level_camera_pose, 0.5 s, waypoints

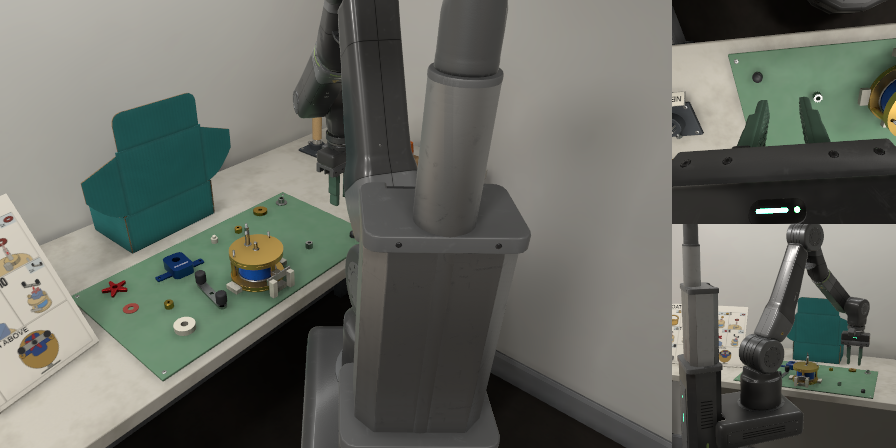R 21 575 1043, 0 100 0, -65 0 -76, 32. Base. Camera 703, 1 53 85, 100 -2 0
R505644511500600500435500424032 B500500500

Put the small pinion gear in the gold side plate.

R488663507
